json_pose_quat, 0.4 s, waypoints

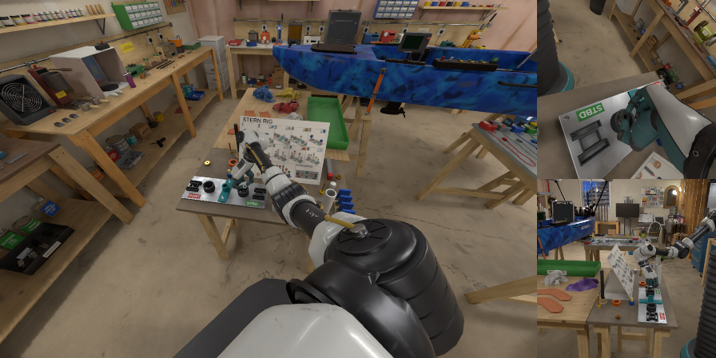R 521 -324 927, -9 -4 -100, 22 97 -6, 7, tips 18 31 107, 18 62 108, 6 45 64, -10 41 58, -22 41 53. Base. Head -41 47. Camera 53 -58 1546, 51 -45 -73, -66 -75 0
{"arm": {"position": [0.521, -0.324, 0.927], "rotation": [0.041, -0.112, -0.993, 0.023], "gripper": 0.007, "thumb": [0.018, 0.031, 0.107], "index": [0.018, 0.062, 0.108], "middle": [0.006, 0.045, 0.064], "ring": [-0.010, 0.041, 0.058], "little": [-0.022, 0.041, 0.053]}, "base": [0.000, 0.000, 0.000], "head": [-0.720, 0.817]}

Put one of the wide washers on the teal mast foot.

{"arm": {"position": [0.563, -0.242, 0.905], "rotation": [0.011, -0.160, -0.987, 0.003], "gripper": 0.000, "thumb": [0.018, 0.034, 0.105], "index": [0.018, 0.059, 0.106], "middle": [0.006, 0.044, 0.064], "ring": [-0.011, 0.042, 0.057], "little": [-0.021, 0.041, 0.053]}, "head": [-0.717, 0.818]}
